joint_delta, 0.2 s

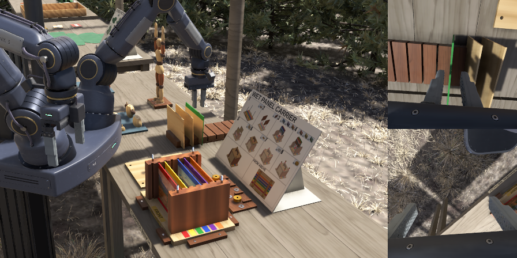R joints -15 -17 -28 115 -28 76 -7, 269 -371 1141, 0 0 -100, 0 100 0, 110. L joints -3 38 -61 102 27 45 65, 356 480 952, -1 0 -100, -77 -64 1, 24. Torso joints 591. Base. Camera 800 -1221 1629, -24 88 -41, 96 27 2

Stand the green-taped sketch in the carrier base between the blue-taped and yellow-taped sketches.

L512508512502509488493500 B500500500
